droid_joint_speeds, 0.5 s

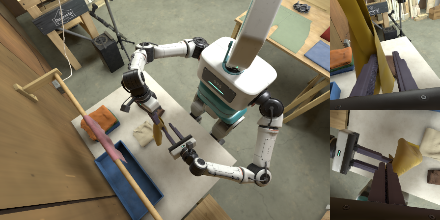R joints 106 19 -68 70 108 -106 -127, 490 -45 437, -4 31 -95, 11 -94 -31, 2. L joints 53 38 -50 100 119 -60 -56, 445 -25 305, -10 -95 -31, -99 11 0, 31. Torso joints 399. Base. Camera 611 214 1152, -24 -35 -91, -78 62 -4

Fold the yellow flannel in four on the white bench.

[0.01, 0.00, 0.00, -0.01, 0.00, -0.01, 0.00, 0.97, -0.11, 0.04, -0.02, -0.03, 0.04, 0.01, -0.17, 0.76, -0.004, 0.000, 0.000, 0.000]
